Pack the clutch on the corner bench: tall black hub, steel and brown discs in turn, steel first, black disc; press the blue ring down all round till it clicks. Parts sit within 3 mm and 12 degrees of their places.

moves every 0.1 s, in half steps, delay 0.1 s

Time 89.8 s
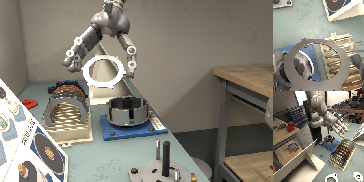C516 R482532423484582445401489511126t500422676i530595676m500571678r470597676e576443419

R547510533463510500500
R547522532465508501500
R544534529465508501500
R535546524462510502500
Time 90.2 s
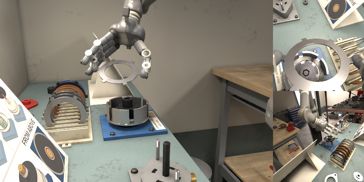C516 R492537429478563426403492521126t500422676i530595676m500571678r470597676e578446429

R528552520462510502500
R517554513465508501500
R507552506466508501500
R501548502473506501500
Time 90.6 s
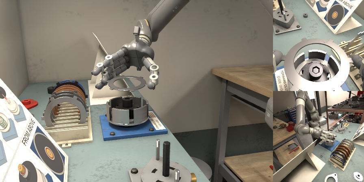C516 R495549432472541413404498529126t500422676i530595676m500571678r470597676e574456443

R502540501479504501500
R502526501488504499500
R502512501496502499500
hold
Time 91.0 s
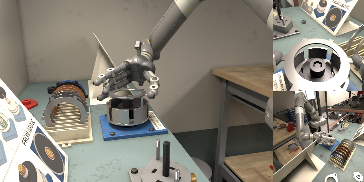C516 R495553432471534411405500531126t500422676i530595676m500571678r470597676e572462449

hold
hold
R500502500502500501500
R498506499504502501500
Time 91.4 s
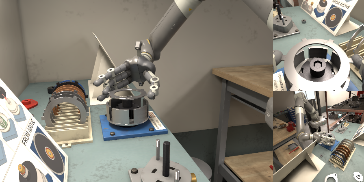C516 R495554432471535411405500531126t500422676i530595676m500571678r470597676e572462449

R499514498504502499500
R499522498504502499500
R500526500
R500528500
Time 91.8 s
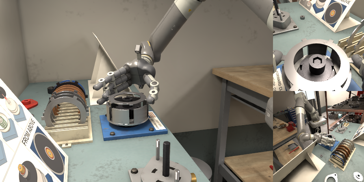C516 R494558431470537412405499532126t500422676i530595676m500571678r470597676e571463449

R500528500
R500528500
R500528500
R500526500
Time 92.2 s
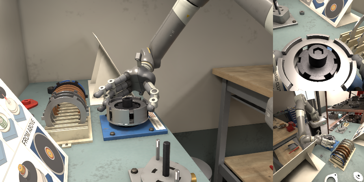C516 R494566431470537412405499532126t500422676i530595676m500571678r470597676e569467452

R500520500
R500514500
R500508500
hold
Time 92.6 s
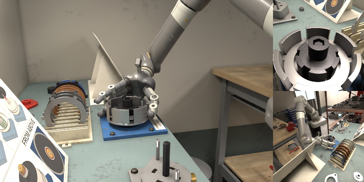C516 R494568431470537412405499532126t500422676i530595676m500571678r470597676e568469453

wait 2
R500498500t500505501m500492501
R500496500t500499500m500500501
R500494500t500498500m500502500
R500494500t500497500m500503500
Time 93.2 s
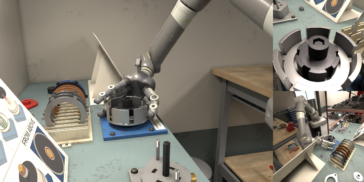C516 R494568431470537412405499532129t500421676i530595676m500573679r470597676e568468453

Rt500496501m500503500
Rt500494501i500508496m500510500r500508496
Rt500496500i500517491r500516490
Ri500517490r500516490
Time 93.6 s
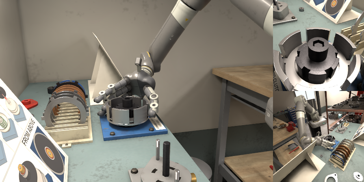C516 R494567432470537412405499532141t500416677i530599675m500580679r470601674e568468452

R500498500t500499499i500516490r500515490
R500490500i500512491r500514490
R502478501502500501500t500502499i500512490m500497499r500511491
R502450501506498500500
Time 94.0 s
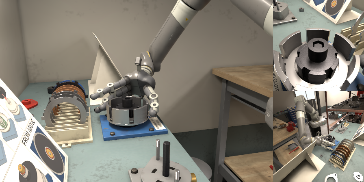C516 R494565432470538412405499532144t500415676i530620661m500583679r470621660e569466451

R498422499513498499500t500504500m500496500
R493404496523496500500t500504500m500496500
R485402496531494500500i500501499
R468414497534492499500t500499500m500499500
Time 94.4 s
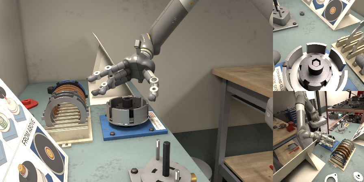C516 R493546431472552419405494529134t500420676i530624657m500577678r470624657e576452438

R452434500535492499500t500502501i500498502m500494501r500498502
R444460501535494499500t500501500i500501500m500499500r500501500
R442480499533494501500t500503501i500499501m500495501r500499501
R442492499533494501500t500501499i500501499m500502499r500501499
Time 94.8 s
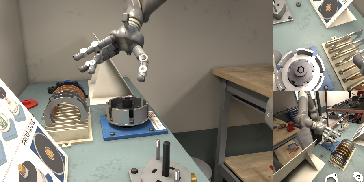C516 R481536432476571434403487521131t500421676i530624657m500574679r470625657e574448428

R442496499535494501500
R442496499537494502500r500504497
R444498499537494502500
R442498499535494501500r500502498
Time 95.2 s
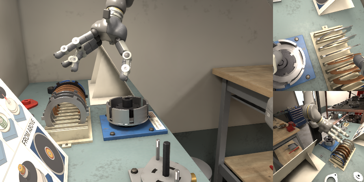C516 R469536432479586454402482512132t500421676i530625657m500576678r470624657e569448422

R442500499535494499500
R445500497537494500500
R445500495537494502500
R447500498537494502500
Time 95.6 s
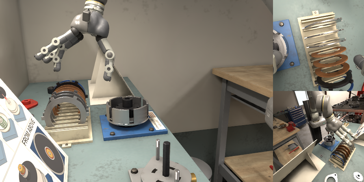C516 R458535432480595475402480503132t500421676i530625657m500576678r470625657e561451415

R449502498535494499500
R461502498535494499500
R474506495537494502500
R489512495537494502500
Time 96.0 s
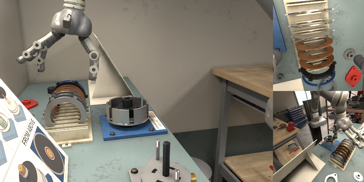C516 R448536432481598500402481494132t500421676i530625657m500576678r470625657e556454406

R497526495535494499500
R499546496535494499500
R502560494535494501500
R504560495531494500500
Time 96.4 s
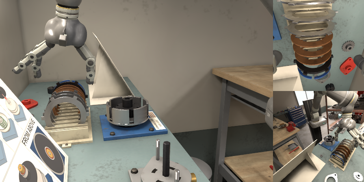C516 R446544431479594528403483483132t500421676i530625657m500576678r470625657e555453397

R503550497525496499500
R502534499515498500500
R502518501
R501506502
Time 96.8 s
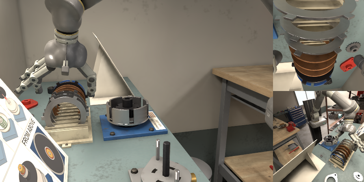C516 R447552431478590538403485480132t500421676i530625657m500576678r470625657e553455391

hold
hold
hold
R502514501t500501500m500498500
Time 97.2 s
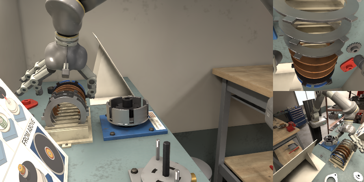C516 R447552431478590538403485479132t500421676i530625657m500576678r470625657e553455391

R502530499502500501500t500504501i500498502m500493501r500498501
R501544498t500502500i500500501m500498500r500499500
R501548498502498501500t500504501i500498502m500494501r500499501
R502538501t500502500i500500499m500497500r500502499
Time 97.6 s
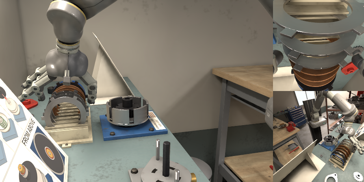C516 R447561431478589539403486479125t500424676i530625657m500572678r470623657e550457391

R500518500t500510500m500489500
R500504500t500510500m500489500
Rt500510500m500489500
Rt500499500m500499500
